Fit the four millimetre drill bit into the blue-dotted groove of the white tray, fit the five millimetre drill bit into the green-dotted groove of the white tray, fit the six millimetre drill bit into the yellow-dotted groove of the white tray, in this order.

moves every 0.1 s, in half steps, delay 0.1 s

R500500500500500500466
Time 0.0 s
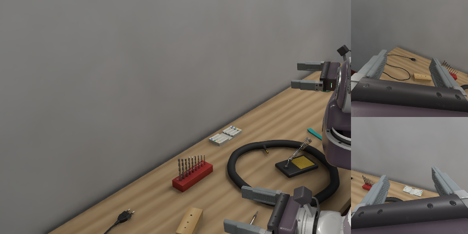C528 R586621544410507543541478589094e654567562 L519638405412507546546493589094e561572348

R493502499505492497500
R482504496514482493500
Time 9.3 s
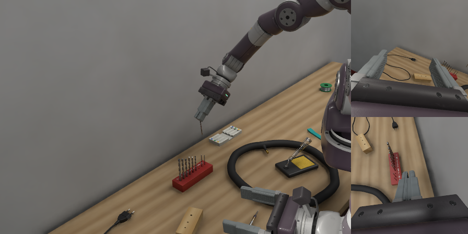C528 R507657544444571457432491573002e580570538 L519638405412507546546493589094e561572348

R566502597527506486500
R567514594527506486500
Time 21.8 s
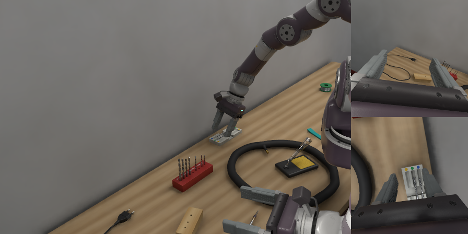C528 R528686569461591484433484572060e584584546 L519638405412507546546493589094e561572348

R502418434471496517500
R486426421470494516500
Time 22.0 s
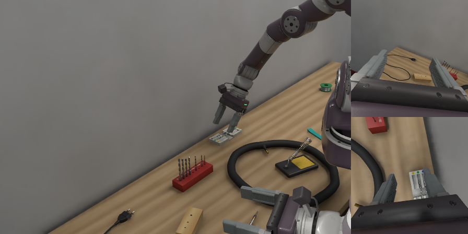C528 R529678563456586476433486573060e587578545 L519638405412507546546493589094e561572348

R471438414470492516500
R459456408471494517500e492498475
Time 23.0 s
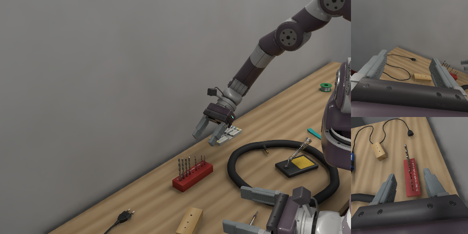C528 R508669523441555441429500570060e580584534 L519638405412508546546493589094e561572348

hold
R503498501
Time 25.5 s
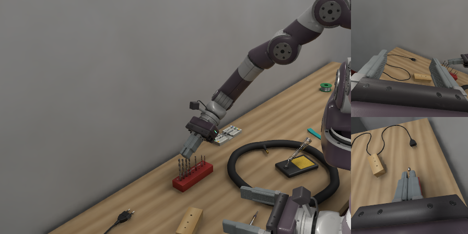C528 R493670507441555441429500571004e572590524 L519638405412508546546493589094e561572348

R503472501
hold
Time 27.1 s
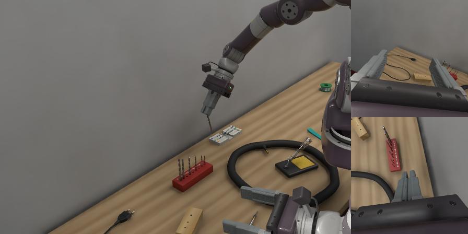C528 R514656551454581463431493572004e582566539 L519638405412507546546493589094e561572348

R583528590524502481500
R578540586522502482500
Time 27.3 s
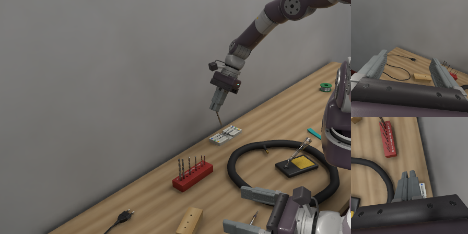C528 R523658560459586471432492573004e585563542 L519638405412507546546493589094e561572348

R565554570520502483500
R549560551518502486500
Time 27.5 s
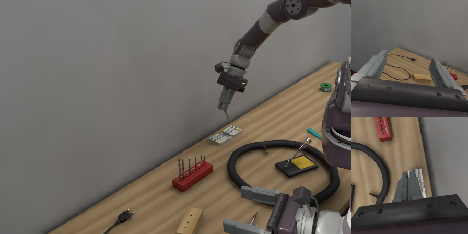C528 R531663569464590477432491572004e587564545 L519638405412507546546493589094e561572348

R531556529512502492500
R515544512507502496500
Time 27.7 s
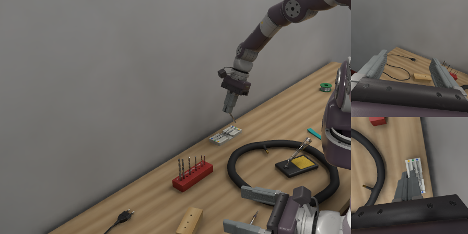C528 R535669573468593482431490572004e588567547 L519638405412508546546493589094e561572348

R506524503
hold
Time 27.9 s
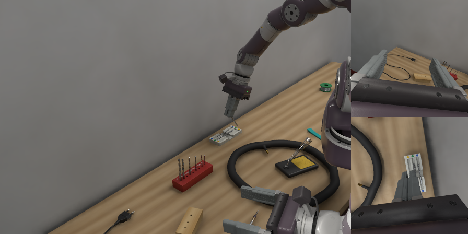C528 R536674574469593484432490572004e587570548 L519638405412508546546493589094e561572348

hold
hold
R503510501
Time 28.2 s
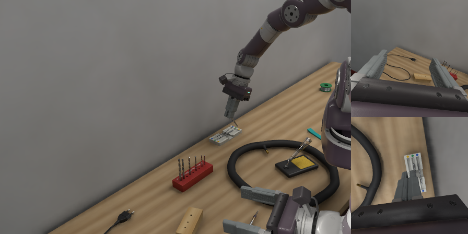C528 R536674574468594484432489572004e587571548 L519638405412508546546493589094e561572348

R504522503
R504524503
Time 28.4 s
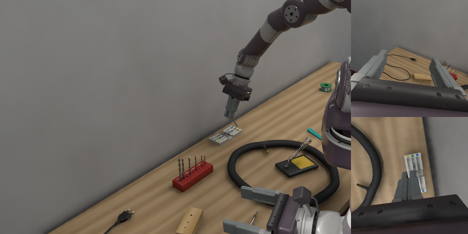C528 R536675574468594484432489572004e587571548 L519638405412508546546493589094e561572348

R501520502
R495516494
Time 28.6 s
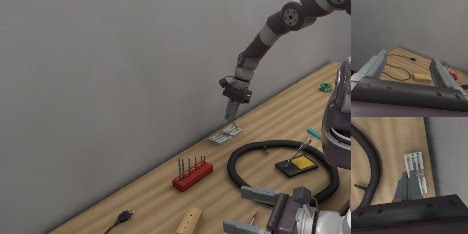C528 R536677574469594484432490572004e587574549 L519638405412508546546493589094e561572348

R487514489
R479520481
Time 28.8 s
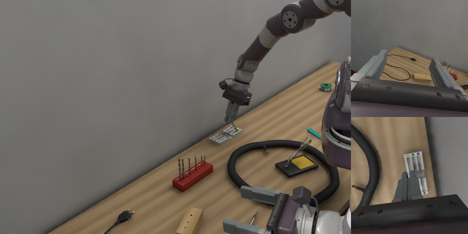C528 R536680574469594484432490572004e587575549 L519638405412508546546493589094e561572348

R475532477
R474546480
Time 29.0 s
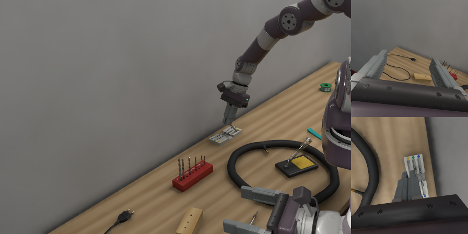C528 R533681572469594484432489572004e585577548 L519638405412508546546493589094e561572348

R477550485
R486546491
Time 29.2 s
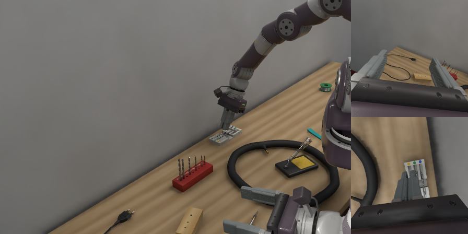C528 R530686570469594484431490572005e583581547 L519638405412508546546493589094e561572348

R493538495
R497524499
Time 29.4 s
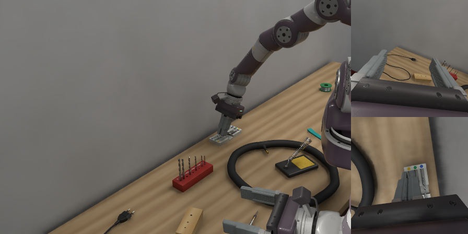C528 R528691569469594484432490572005e581586546 L519638405412508546546493589094e561572348

R500512500499500503515
R501504502498500501510
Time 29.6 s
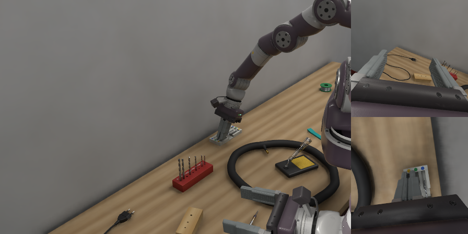C528 R528694569469594484432490572005e581590546 L519638405412508546546493589094e561572348

R503500501500500500500
hold
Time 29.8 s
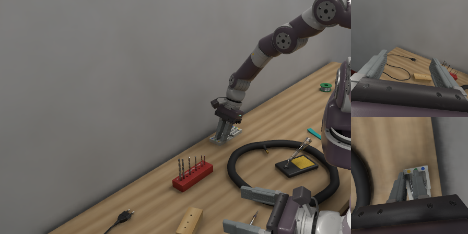C528 R528695569468593483432490572018e581591546 L519638405412508546546493589094e561572348

R502498499
hold
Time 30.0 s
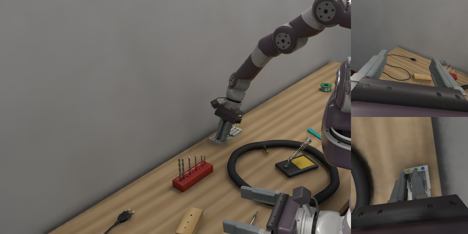C528 R528695569469594484431490572015e581590546 L519638405412508546546493589094e561572348

hold
hold
R503482501
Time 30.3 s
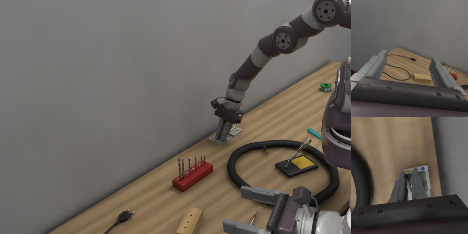C528 R528695569469594484432489572015e581590546 L519638405412508546546493589094e561572348

R504462500500500500540
R507442496500500500540
